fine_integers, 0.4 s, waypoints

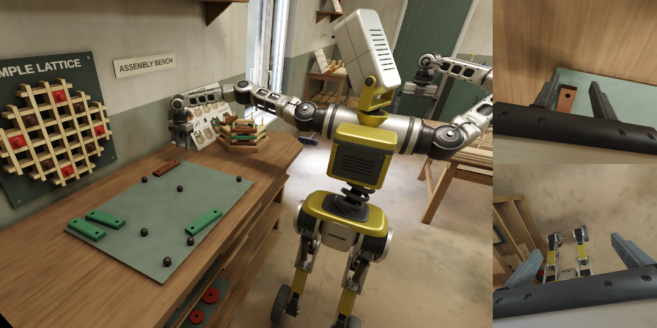R 378 -142 295, 0 0 -100, 0 -100 0, 110. L -50 758 86, 0 -1 -100, -1 -100 1, 48. Base. Camera -911 -13 632, 78 39 -49, 46 -88 3
37765,-14160,29527,-31409,-2,7,11000,-5011,75775,8587,31360,-155,74,4794,0,0,0

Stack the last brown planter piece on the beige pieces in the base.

37803,-14158,29496,-31416,-1,2,11000,-6845,76055,7767,31444,-318,120,4794,-25,1,-1
